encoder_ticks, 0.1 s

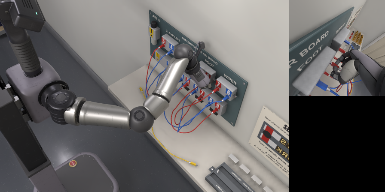R joints 87 55 110 81 57 97 -61, 596 -335 264, 39 26 -88, 0 -96 -28, 0, tips 13 30 90, 15 47 93, 5 38 53, -9 37 47. Torso joints 769. Base. Camera -102 -914 1269, 36 52 -77, 80 -60 -4
3036,2678,3296,2967,2699,3155,1351,0,13,30,90,15,47,93,5,38,53,-9,37,47,769,0,0,2048

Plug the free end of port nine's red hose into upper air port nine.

3055,2647,3246,2984,2608,3178,1365,0,19,57,68,23,22,67,5,38,53,-9,37,47,769,0,0,2048
